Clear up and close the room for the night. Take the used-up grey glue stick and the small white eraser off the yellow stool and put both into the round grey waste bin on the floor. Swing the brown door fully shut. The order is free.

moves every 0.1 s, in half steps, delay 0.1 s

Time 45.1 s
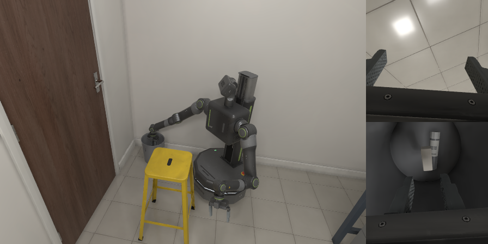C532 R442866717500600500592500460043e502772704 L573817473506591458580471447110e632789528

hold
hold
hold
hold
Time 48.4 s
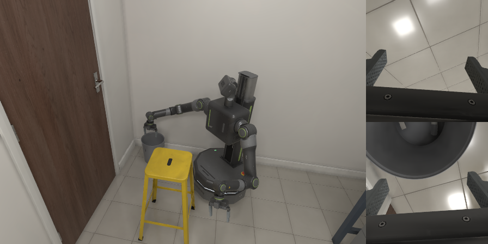C532 R438820697500600500592500460110e507759724 L573817473506591458580471447110e632789528

hold
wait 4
R501498503
hold
hold
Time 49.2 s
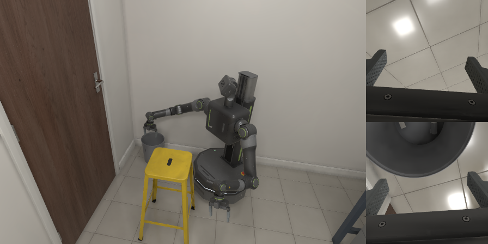C532 R438820697500600500592500460110e507759723 L573817473506591458580471447110e632789528

hold
hold
hold
hold
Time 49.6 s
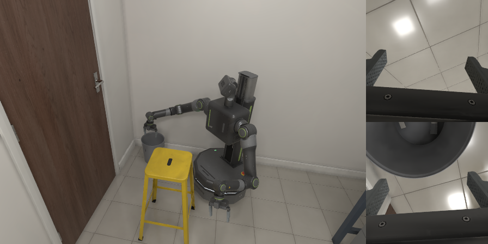C532 R438820697500600500592500460110e507759723 L573817473506591458580471447110e632789528

hold
hold
hold
hold
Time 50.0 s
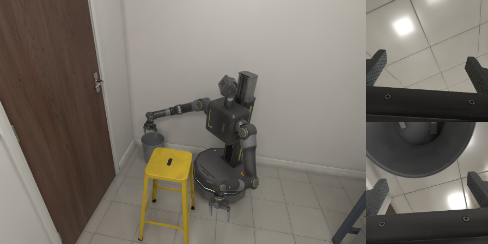C532 R438820697500600500592500460110e507759723 L573817473506591458580471447110e632789528

done
